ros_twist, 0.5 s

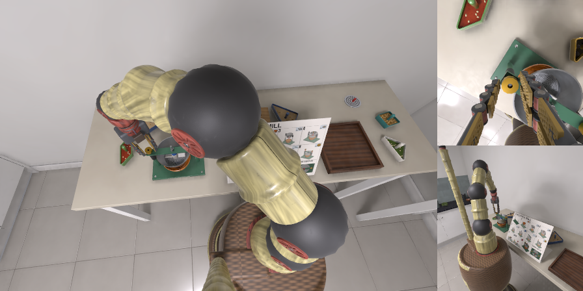R 394 464 184, 0 0 -100, 62 -78 1, 35. Camera 39 194 873, 46 -3 -89, -5 -100 0

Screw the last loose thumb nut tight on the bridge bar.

twist: {linear: {x: 0.000, y: 0.001, z: 0.000}, angular: {x: 0.00, y: 0.00, z: 0.00}}
gripper: {position: 0.000}
